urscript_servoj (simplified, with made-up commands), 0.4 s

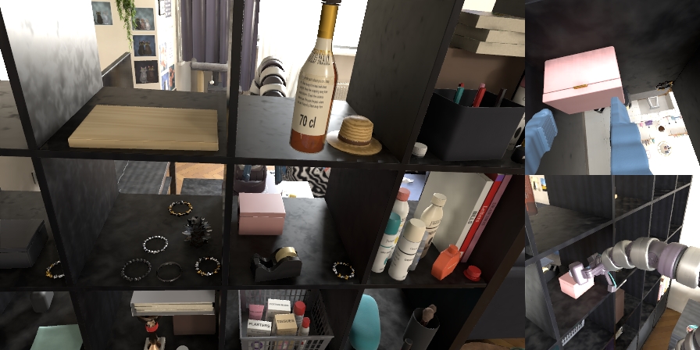R joints -45 -7 -8 28 22 13 -8, 343 360 122, 55 55 -63, -69 72 3, 79. Torso joints 63. Camera 1086 867 660, -69 -52 -51, -64 76 9
servoj([-0.7777, -0.1262, -0.1346, 0.4926, 0.3876, 0.2288, -0.1367])
rq_move(82)
set_torso([0.063])

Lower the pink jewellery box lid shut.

servoj([-0.7100, -0.1847, -0.0701, 0.4916, 0.3172, 0.3238, -0.2642])
rq_move(56)
